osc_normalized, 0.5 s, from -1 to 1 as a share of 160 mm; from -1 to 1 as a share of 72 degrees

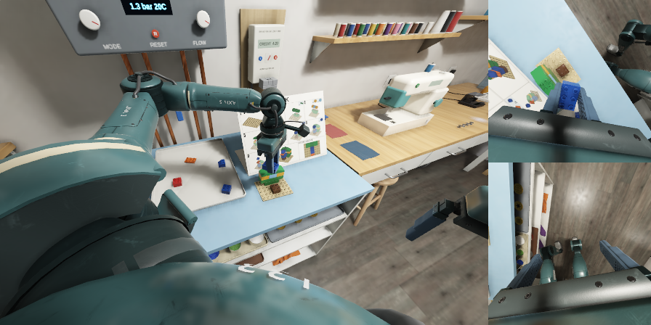R 394 -135 1008, 0 0 -100, 0 -100 0, 110. L 443 255 928, 3 -14 -99, -98 -20 0, 31. Base. Head 43 42. Camera 90 57 1297, 54 51 -67, 68 -73 0

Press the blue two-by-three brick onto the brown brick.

[0.000, 0.000, 0.000, 0.000, 0.000, 0.000, -1.00, 0.098, -0.090, -0.266, 0.000, -0.001, -0.451, 0.98, 0.000, 0.000, 0.000, 0.000, 0.000]
